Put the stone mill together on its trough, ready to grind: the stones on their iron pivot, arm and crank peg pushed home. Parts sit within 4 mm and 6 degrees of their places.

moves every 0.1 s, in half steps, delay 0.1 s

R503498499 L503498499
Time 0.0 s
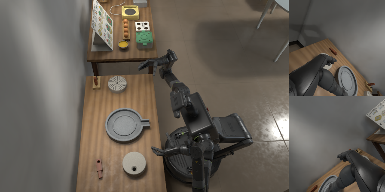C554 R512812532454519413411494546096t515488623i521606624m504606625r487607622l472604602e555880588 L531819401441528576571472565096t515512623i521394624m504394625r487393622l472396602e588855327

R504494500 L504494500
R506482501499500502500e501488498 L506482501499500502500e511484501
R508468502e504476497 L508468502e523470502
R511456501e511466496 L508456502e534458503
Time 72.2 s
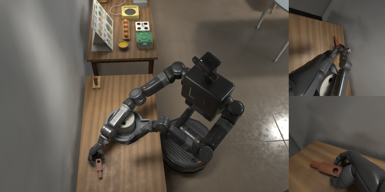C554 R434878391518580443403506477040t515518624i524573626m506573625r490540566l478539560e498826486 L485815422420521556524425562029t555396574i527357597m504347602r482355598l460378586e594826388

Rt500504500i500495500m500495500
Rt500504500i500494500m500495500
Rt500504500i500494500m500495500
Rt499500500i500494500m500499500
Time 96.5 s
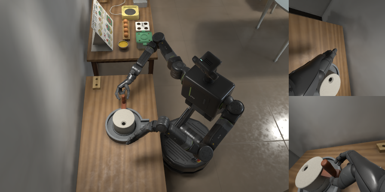C554 R471846497508555417401510497044t515517624i523576626m506576626r490540566l478539560e536803601 L485815422420521556524425562029t555396574i527357597m504347602r482355598l460378586e594826388

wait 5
R502498501
hold
hold
hold
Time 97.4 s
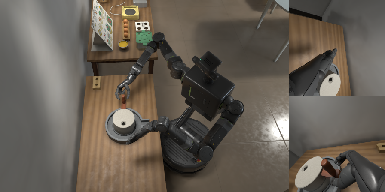C554 R471845497508555417401510497044t515517624i523576626m506576626r490540566l478539560e537803601 L485815422420521556524425562029t555396574i527357597m504347602r482355598l460378586e594826388

R503512493
R503528488499500502500
R503532486
R503528488
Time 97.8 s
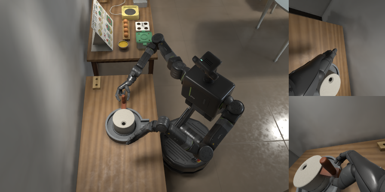C554 R471850495508555417400509497044t515517624i523576626m506576626r490540566l478539560e535806600 L485815422420521556524425562029t555396574i527357597m504347602r482355598l460378586e594826388

R503522490
R501518494
R497510496
R495502497
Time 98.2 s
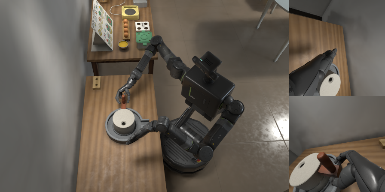C554 R471855494508555417400509497044t515517624i523576626m506576626r490540566l478539560e534809599 L485815422420521556524425562029t555396574i527357597m504347602r482355598l460378586e594826388

R494498499
R496496500
R498496499
hold
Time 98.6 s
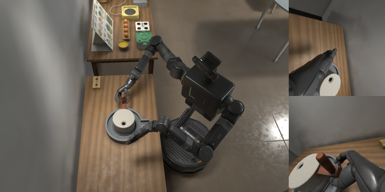C554 R470855494508555417400509497044t515517624i523576626m506576626r490540566l478539560e533809598 L485815422420521556524425562029t555396574i527357597m504347602r482355598l460378586e594826388

hold
R506498501t500498500i500503500m500503500
R509496504t500491500i500508500m500508500
R507490523t500487500i500512500m500512500
R502482541t500490500
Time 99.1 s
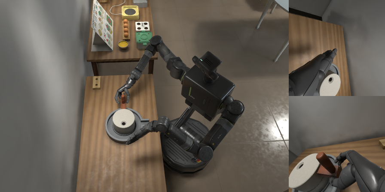C554 R471854495508555417400509497055t515511624i523582626m506582626r490540566l478539560e534807599 L485815422420521556524425562029t555396574i527357597m504347602r482355598l460378586e594826388

R500480542
R500482531t500499500e514450507
R500484527e510452503
R500486527
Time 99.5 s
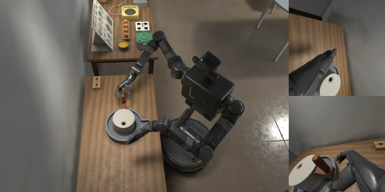C554 R470851503508555417400509497070t515504624i523589626m506589626r490540566l478539560e538796601 L486815422420521556524425562029t555396574i527357597m504347602r482355598l460378586e594826388

R500486527
R498482528
R498478528
R500476527
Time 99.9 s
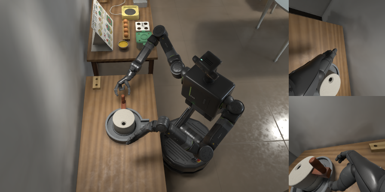C554 R470847509507555417400509497069t515504624i523589626m506589626r490540566l478539560e536775596 L486815422420521556524425562029t555396574i527357597m504347602r482355598l460378586e594826388

R501476530
R501472534
R500464542
R501458545
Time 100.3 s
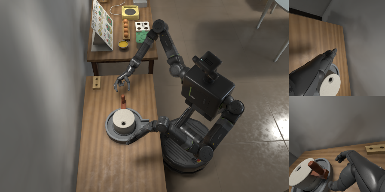C554 R469842516508555417400509497069t515504624i523589626m506589626r490540566l478539560e537760590 L485815422420521556524425562029t555396574i527357597m504347602r482355598l460378586e594826388

R500460540
R501464534
R499470529
R498478521
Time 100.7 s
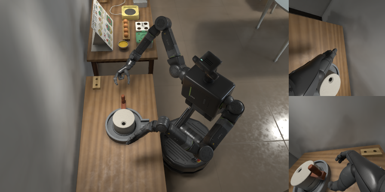C554 R469834525508555417400509497069t515504624i523589626m506589626r490540566l478539560e540750584 L486815422420521556524425562029t555396574i527357597m504347602r482355598l460378586e594826388

hold
R504496502
R503498499
hold
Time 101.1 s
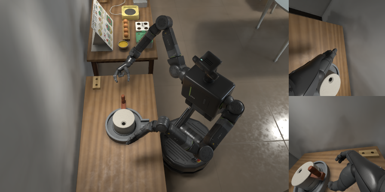C554 R469832527508555417400509497069t515504624i523589626m506589626r490540566l478539560e541749583 L485815422420521556524425562029t555396574i527357597m504347602r482355598l460378586e594826388

hold
hold
hold
hold
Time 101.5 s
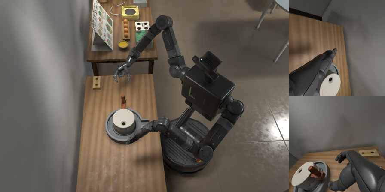C554 R469832527508555417400509497069t515504624i523589626m506589626r490540566l478539560e540749583 L485815422420521556524425562029t555396574i527357597m504347602r482355598l460378586e594826388

hold
hold
hold
hold
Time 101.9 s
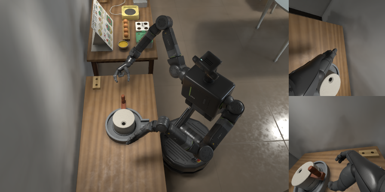C554 R469832527508555417400509497069t515504624i523589626m506589626r490540566l478539560e540749583 L485815422420521556524425562029t555396574i527357597m504347602r482355598l460378586e594826388

done
